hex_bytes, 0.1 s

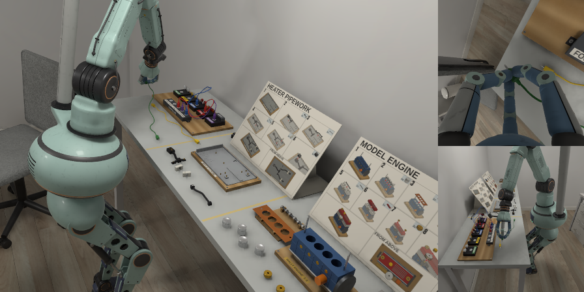R -282 686 1820, -24 79 57, 38 62 -69, 3, tips 0 -6 142, 11 3 145, -11 3 145. Base. Camera 807, 5 48 87, 100 -9 0

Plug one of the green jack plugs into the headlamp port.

8778D776374880C768FFF800800800800800800800800800800800800
